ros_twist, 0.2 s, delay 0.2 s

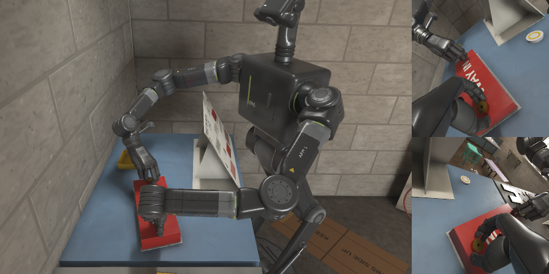R 457 -126 63, 0 -1 -100, -33 95 -1, 30, tips 15 24 124, 24 70 125, 6 69 125, -10 40 65, -22 40 58. L 507 121 63, 0 0 -100, 27 96 0, 32, tips 15 -23 125, 24 -70 126, 6 -70 125, -10 -41 64, -21 -39 59. Base. Camera 707 760 750, -42 -77 -49, -88 47 3

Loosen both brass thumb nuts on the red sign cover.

right_twist: {linear: {x: 0.000, y: -0.005, z: 0.002}, angular: {x: 0.00, y: 0.00, z: -0.15}}
right_gripper: {position: 0.030}
right_thumb: {thumb_x: 0.000, thumb_y: 0.000, thumb_z: 0.000}
right_index: {index_x: 0.000, index_y: 0.000, index_z: 0.000}
right_middle: {middle_x: 0.000, middle_y: 0.000, middle_z: 0.000}
right_ring: {ring_x: 0.000, ring_y: 0.000, ring_z: 0.000}
right_little: {little_x: 0.000, little_y: 0.000, little_z: 0.000}
left_twist: {linear: {x: -0.004, y: -0.002, z: -0.002}, angular: {x: 0.02, y: 0.00, z: -0.15}}
left_gripper: {position: 0.031}
left_thumb: {thumb_x: 0.000, thumb_y: 0.000, thumb_z: 0.000}
left_index: {index_x: 0.000, index_y: 0.000, index_z: 0.000}
left_middle: {middle_x: 0.000, middle_y: 0.000, middle_z: 0.000}
left_ring: {ring_x: 0.000, ring_y: 0.005, ring_z: 0.002}
left_little: {little_x: 0.000, little_y: 0.000, little_z: 0.000}
cmd_vel: {linear: {x: 0.000, y: 0.000}, angular: {z: 0.00}}
